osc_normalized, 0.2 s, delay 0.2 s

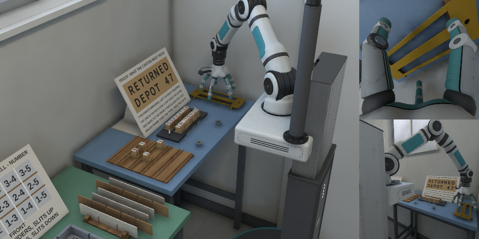R 490 -376 56, 0 0 -100, -6 -100 0, 158, tips 0 -90 147, 85 -28 147, 52 72 147, -52 72 147, -85 -28 146. Base. Camera -392 1678 1220, 41 -76 -51, -88 -47 -1

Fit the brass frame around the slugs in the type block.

[-0.005, 0.005, -0.053, -0.006, -0.003, 0.007, -0.94, 0.000, 0.016, -0.001, -0.017, 0.006, 0.001, -0.010, -0.014, 0.001, 0.010, -0.020, 0.000, 0.016, 0.007, 0.000, 0.000, 0.000, 0.000]
